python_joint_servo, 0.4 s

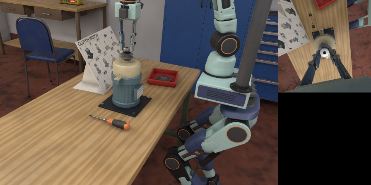R joints -27 11 1 100 0 69 116, 421 207 294, 0 0 -100, -100 -3 0, 34. Torso joints 264. Base. Camera -41 1136 606, 35 -82 -46, -91 -41 4
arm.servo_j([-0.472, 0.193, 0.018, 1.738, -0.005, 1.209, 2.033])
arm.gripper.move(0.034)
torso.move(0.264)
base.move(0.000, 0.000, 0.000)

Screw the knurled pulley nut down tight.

arm.servo_j([-0.545, 0.195, -0.064, 1.737, 0.012, 1.210, 2.838])
arm.gripper.move(0.000)
